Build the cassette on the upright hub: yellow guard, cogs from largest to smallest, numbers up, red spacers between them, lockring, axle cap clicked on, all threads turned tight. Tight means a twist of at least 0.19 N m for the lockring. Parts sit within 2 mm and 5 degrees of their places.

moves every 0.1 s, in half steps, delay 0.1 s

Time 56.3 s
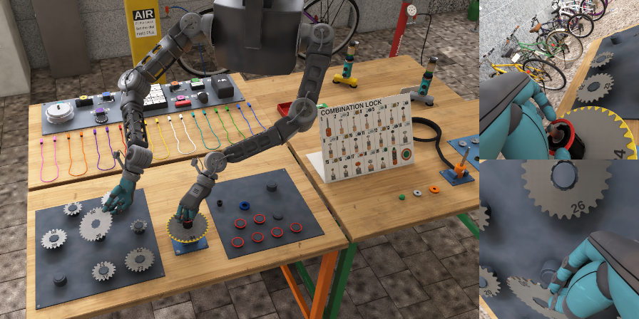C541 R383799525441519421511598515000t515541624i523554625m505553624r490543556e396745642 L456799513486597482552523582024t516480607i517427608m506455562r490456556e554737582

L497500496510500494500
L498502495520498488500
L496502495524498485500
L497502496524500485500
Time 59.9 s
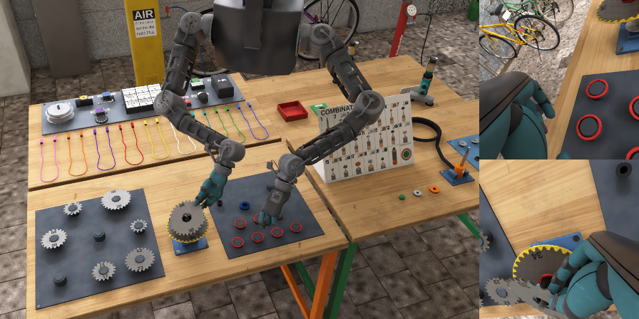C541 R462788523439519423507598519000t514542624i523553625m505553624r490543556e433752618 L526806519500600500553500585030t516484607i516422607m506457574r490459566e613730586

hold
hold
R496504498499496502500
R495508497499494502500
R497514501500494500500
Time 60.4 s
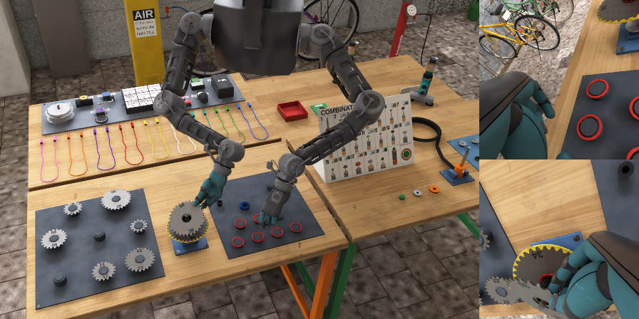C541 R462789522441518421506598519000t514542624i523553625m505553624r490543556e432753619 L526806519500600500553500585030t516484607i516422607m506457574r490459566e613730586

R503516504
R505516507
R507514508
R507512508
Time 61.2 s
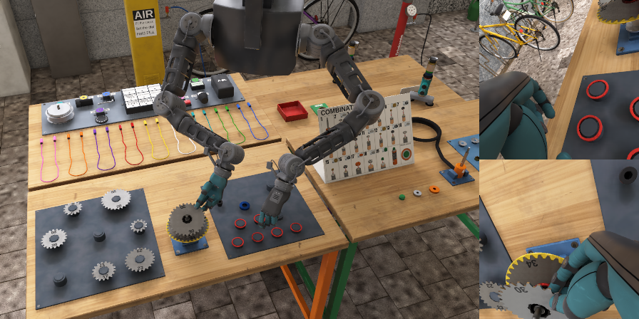C541 R463793524442519421506598519000t514542623i522553625m505554625r490543556e432754620 L526806519500600500553500585030t516484607i516422607m506457574r490459566e613730586

hold
R502504505496500486500 L488512496
R499508506492500476500 L474524493
R497508505499500477500 L458540489
R500508500507500486500t501516493i499493497m500494498 L455548487
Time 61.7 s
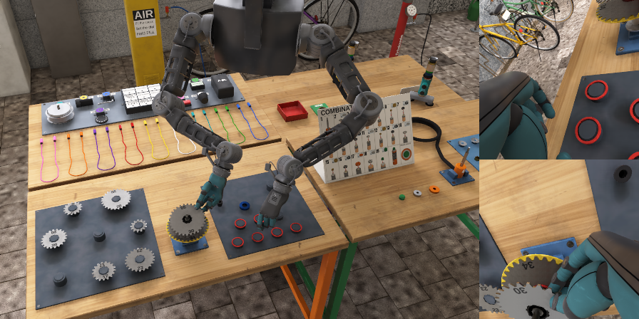C541 R463794524444522420516597515000t513542623i523553625m505555625r490543556e429755623 L523809518500600500553500585030t516484607i516422607m506457574r490459566e607733584

R502506496512500490500t501506498i500497499m500498499 L467548489
R500504496514500491500t500499500i500501500m500501500 L482540495
R497500494523500492500t500497500i500503500m500503500 L496522498
R495500493531498492500t500496500i500504500m500504500
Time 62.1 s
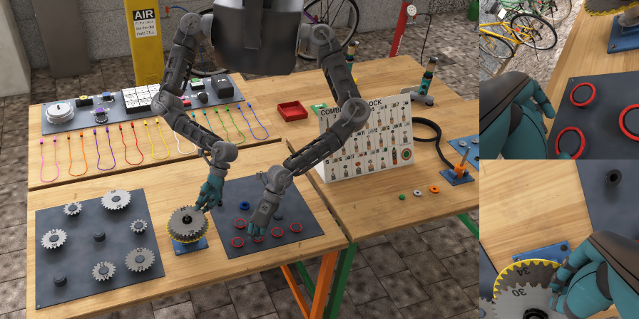C541 R463796524446533422523594524000t514541624i523555625m506556625r490543556e431754621 L517819516500600500553500585030t516484607i516422607m506457574r490459566e600737584

R496500491534498486500 L501500498
R501504498533500481500m500501500
R505502507535500476500t500499500i499501500
R509500514537500472500
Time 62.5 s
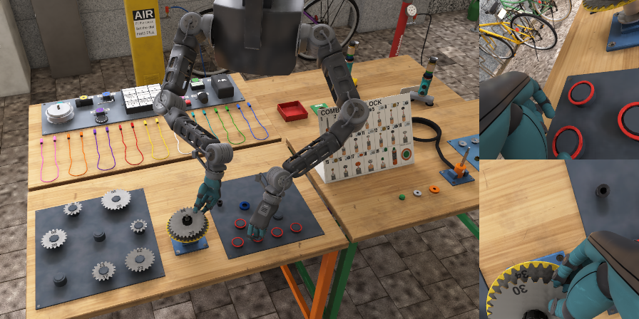C541 R463797524452556433533583546006t514538623i523558625m506559625r490543556e434751617 L517819516500600500553500585030t516484607i516422607m506457574r490459566e600738584

R508496511540500471500t500499500
R506498510542502472500t500493500i500505500m500505500r500499503
R505506507542500472500t501492501i501505500m500506500r500498506
R503512504539500473500i501505500r500497507
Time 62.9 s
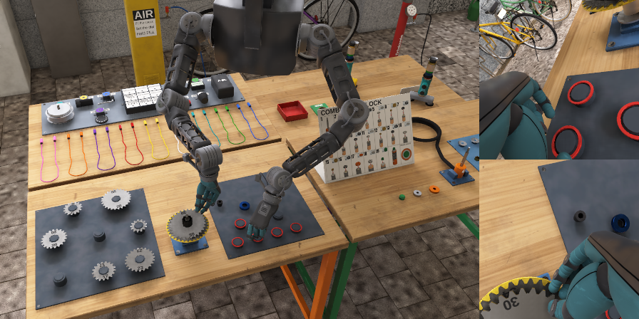C541 R465798527466582453548558566013t514534624i522561625m506562625r490542558e439745611 L517819516500600500553500585030t516484607i516422607m506457574r490459566e600738584

R500512500533500477500r500499505
R500506500523500483500t501498500i501501500m501501500r500500504
R500490500513500493500
R495474502503500499500t500503500i500496500m500496500r500500502
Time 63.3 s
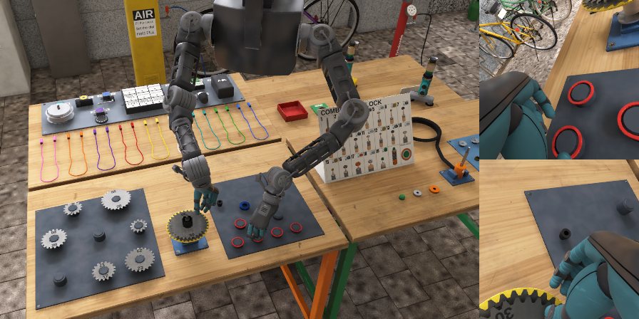C541 R466800528480594471554535576021t515529624i524565625m506565625r490540565e445738605 L517819516500600500553500585030t516484607i516422607m506457574r490459566e600738584

R476470512495498502500t500507499i500499500m500497499e450514517
R450482530489496503500t500503500i500497500m500497500e409526536
R426500549486492506500t501506498i500497499m500497499r500500499e384534557
R415512559483490507500t500499500i500499500m500499500r500499500
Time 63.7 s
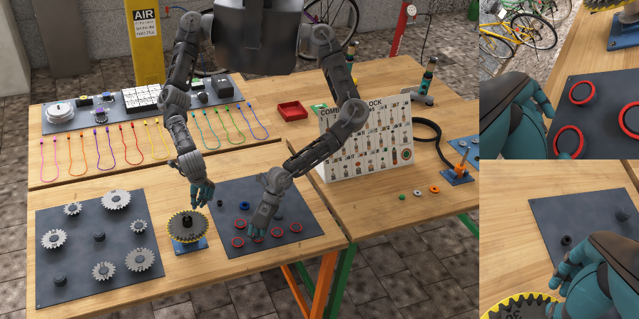C541 R459795531479592466552540576014t515533624i524562625m506562625r490540566e429743612 L517819516500600500553500585030t516484607i516422607m506457574r490459566e600737584

R408520562482490509500t500504499i500499500m500498499r500500499
R407518562482490509500t501509497i499496499m500496498r500500497
R405518561482488509500t500497501i500501501m500501501r500500501
R406518559481488510500i500502501r500500502
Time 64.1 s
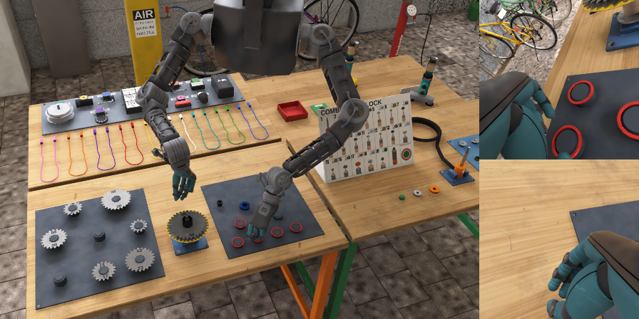C541 R440798544477585453544553573004t516540622i523559624m506558623r490540564e408748630 L517819516500600500553500585030t516484607i516422607m506457574r490459566e600737584

R407518560481490510500
R407518560481490510500
R405518561482488509500
R405518561482488509500
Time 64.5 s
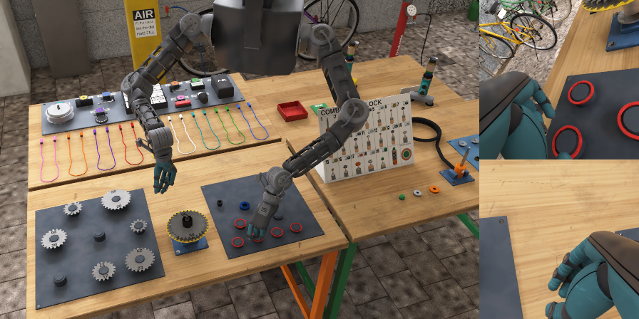C541 R420802556475576440533565568014t515532624i523561626m506561625r490540566e393746651 L517819516500600500553500585030t516484607i516422607m506457574r490459566e600737584

R406518559481490510500
R407520560481490510500
R412518555482490509500
R419516550483490507500
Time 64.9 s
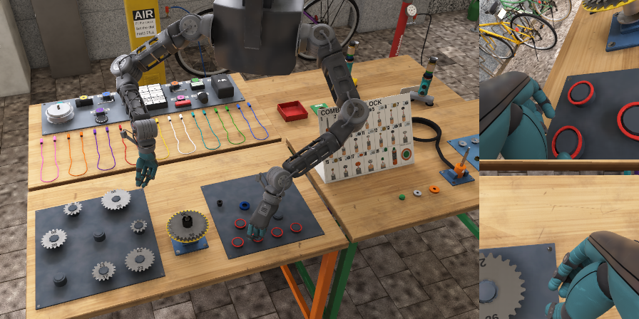C541 R401805568475565428523576560014t515532624i523561626m506561625r490540566e382736670 L517819516500600500553500585030t516484607i516422607m506457574r490459566e600737584

R437512539487492507500
R456508529491494504500
R476504515
hold
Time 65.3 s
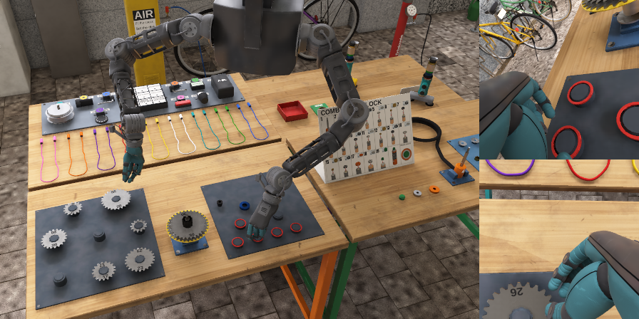C541 R389807575477557422517582555014t515532624i523561626m506561625r490540566e378727678 L517819516500600500553500585030t516484607i516422607m506457574r490459566e600737584

hold
hold
hold
R497518494 L500510500
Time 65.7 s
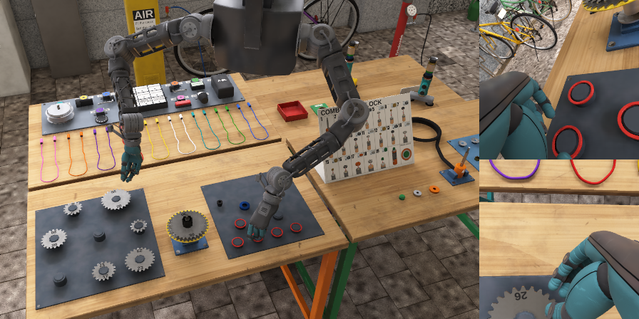C541 R389807576477557422517582555014t515532624i523561626m506561625r490540566e378727678 L517819516500600500553500585030t516484607i516422607m506457574r490459566e600737584

R493534487499500502500 L501522498
R491540482 L502528496
R491534479t500505500i500495500m500495500 L501524498t500495499i500505500
R491524475 L501518498t501490499
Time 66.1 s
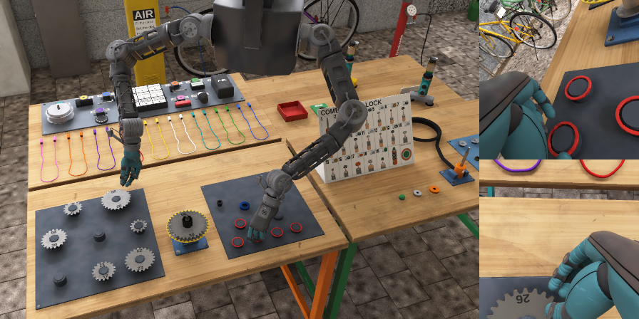C541 R387814573476557421517582555014t515532624i523561626m506561625r490540566e380733675 L517823516500600500553500585029t516484607i516423607m506457574r490459566e598740584

R492512473t500505500i500494500m500495500 L500512500t500495500i500505500
R496504482t500504500i500499500m500501500 Lt501498500i501505500
Rt500504500m500501500 L500504500t500501500i500502500
R499500502t500504500 Lt500498499i501503499m500500498r500500498
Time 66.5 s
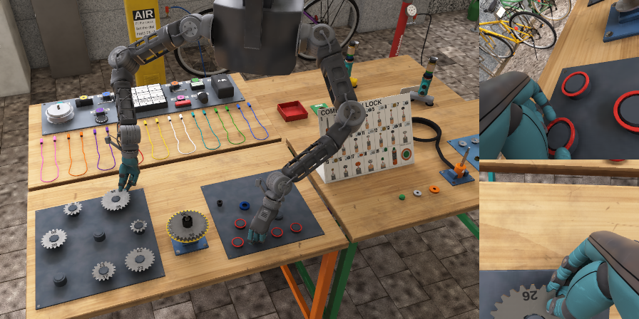C541 R386816568476557421516582554004t515538624i524557626m506557625r490540566e382736673 L517824515500600500553500585023t517480606i517428608m506457574r490459566e598740584

Rt500504500 L501506503501500498500i500502499m500500497r500500497
Rt501508497i499494498m500495498r500500499 Lt500496499i501504499m500500497r500500497
Rt502516493i498489496m499490496r500500497 L502504501m500500497r500500497
R497498501494500503500t503522489i497485494m499487493 L502500501
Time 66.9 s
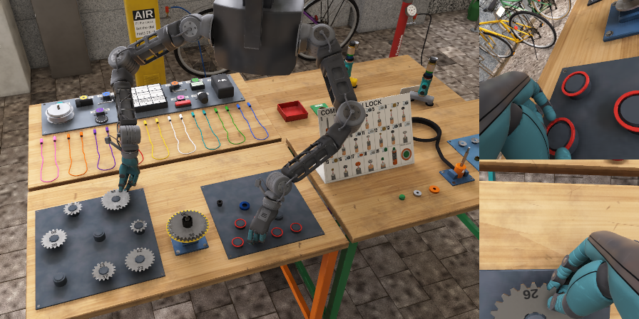C541 R386816569476557421516582554000t515542624i523556625m506557625r490540566e382736673 L517825515500600500553500585023t517480606i517427607m506457571r490459563e598740584

R499494502486500506500i498487495m499489494r500500497 L501494503i500505499m500500497r500500497
R499490502478500507500t503522490r500500497 L499484502t500495499i501506499m500500497
R500486500474500507500r500500497 L500474500t500494499i501507498m500500497r500499497e510484494
R499484497471500507500r500500497 L501468498e513480493
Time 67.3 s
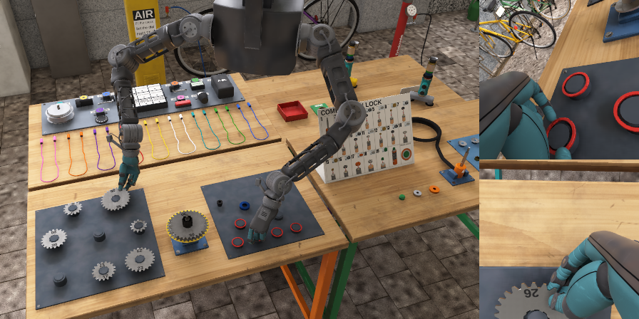C541 R385814568474546415513589545000t515542623i524554625m506555624r490540561e380734677 L517823516501600500553500585023t517480606i517427608m506457567r490459559e599739584

R500482496469500508500 L500466500t499495499i500505499m500499497r500499498
R499476497471500507500m499491496r500501497 L500476500t499497499i500504499m500499498r500499499
R500470500476500508500 Lt500497499m500499500
R500462500 Lm500500502r500500501
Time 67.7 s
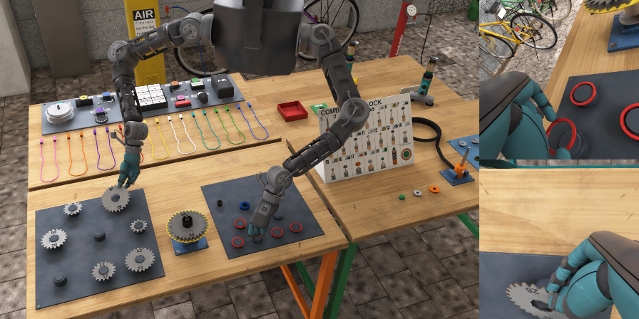C541 R385809568472527408508596526000t515542624i524553625m505554624r490541558e380732682 L517817516501600500553500585023t516479607i516427608m506456564r490458557e601736583

R500460500495500502500t503524489m500492497r500501499 Lr500501502
R499460497
R499466497
R500480500r500501499
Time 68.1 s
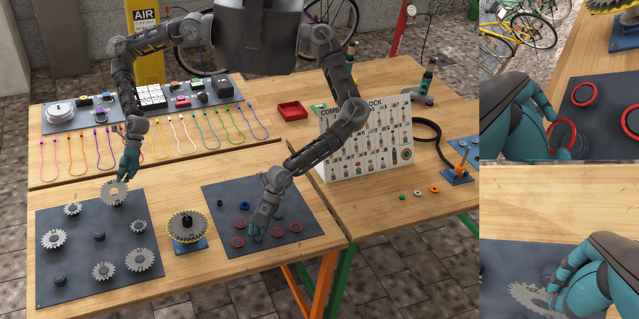C541 R385801568471522407506597521000t515542624i524553625m505554624r490542557e378727683 L517817515501600500553500585023t517480607i516428608m506456566r490459559e601736583

R500492500
hold
hold
L482490500499500502500
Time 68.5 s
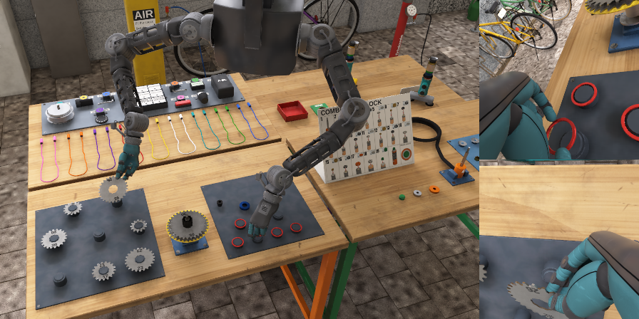C541 R386799568471522407506597521000t515542624i524553625m505554624r490543556e378726683 L517817515501600500553500585023t517480607i516428608m506456566r490459559e601736583

L462480500496500503500
L436466500494500503500
L423456500491498504500
L411448498491498504500e449496485
